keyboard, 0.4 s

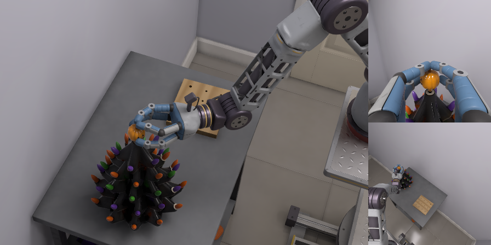R -55 1196 898, -94 -9 -32, -33 0 95, 0, tips 18 -4 144, 18 8 145, -18 27 150, -18 -26 149. Camera 1545, 4 79 61, 100 -4 0

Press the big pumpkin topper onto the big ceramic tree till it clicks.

> f2
